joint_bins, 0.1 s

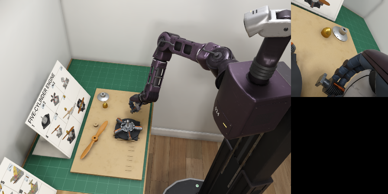R joints 53 68 -119 97 12 -57 144, 322 -433 77, -1 0 -100, 50 -87 -1, 19, tips 13 22 105, 20 53 105, 6 54 105, -8 34 49, -18 33 44. Torso joints 871. Base. Camera 549 476 1179, -20 -65 -73, -97 24 5

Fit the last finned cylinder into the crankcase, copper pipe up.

129 128 127 130 118 136 118 13 128 128 128 128 128 128 128 128 128 128 128 128 128 128 128 128 128 128 128
